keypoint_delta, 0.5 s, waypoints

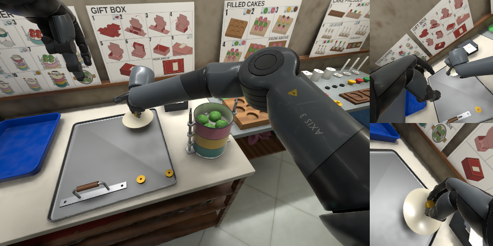R -207 434 522, 0 100 0, -58 0 82, 19, tips 17 30 123, 25 65 125, 6 65 124, -13 40 60. L -212 135 312, 0 100 0, 35 0 -94, 31, tips 17 -14 123, 26 -78 125, 6 -44 75, -13 -40 66. Base. Head -7 43. Camera 512, 0 69 73, 100 0 0

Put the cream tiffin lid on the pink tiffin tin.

R576404471494499512510500489t502516495i499490497m500493498r500501497 L502499500499501496497500504t499501500i500501500m500500500r500500500 B500500500
